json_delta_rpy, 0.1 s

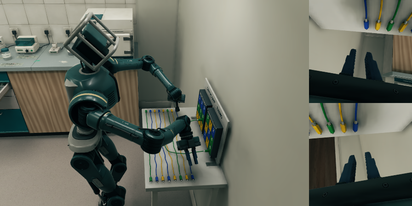R 532 -287 103, 19 -68 -71, 96 27 1, 21. L 532 261 106, 19 68 -71, -96 26 -1, 21. Base. Camera 272 -1084 1016, 6 82 -56, 100 -7 1

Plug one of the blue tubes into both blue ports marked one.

{"right": {"position": {"x": 1.5, "y": -1.9, "z": -15.0}, "rotation": {"roll": 0.0, "pitch": 0.0, "yaw": -3.7}}, "left": {"position": {"x": 0.5, "y": 3.5, "z": -15.8}, "rotation": {"roll": 0.0, "pitch": 0.0, "yaw": 3.9}}}
